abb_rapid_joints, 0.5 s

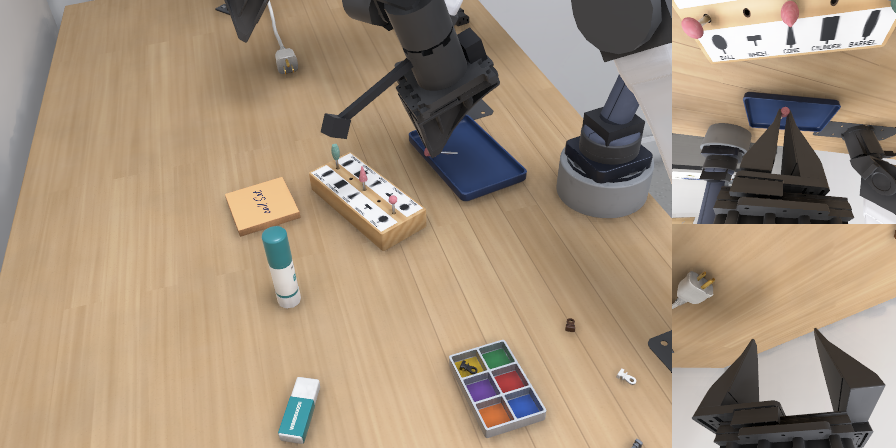R joints -25 -27 128 44 83 4, 303 -386 129, 57 -13 -81, 40 91 14, 75. L joints 73 34 74 75 71 -110, 165 -108 52, -33 -4 -94, -4 -100 6, 9. Camera 445 510 540, -18 -73 -66, -94 33 -11
T_ROB_R: MoveAbsJ [-24.8,-27.0,128.0,43.7,82.9,3.6], vmax, fine, tool0;
T_ROB_R: g_MoveTo 75.0;
T_ROB_L: MoveAbsJ [73.3,34.3,74.4,74.5,70.7,-109.9], vmax, fine, tool0;
T_ROB_L: g_MoveTo 8.6;

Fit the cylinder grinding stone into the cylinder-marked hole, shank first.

T_ROB_L: MoveAbsJ [79.5,33.9,73.6,70.1,105.8,-104.4], vmax, fine, tool0;
T_ROB_L: g_MoveTo 0.0;
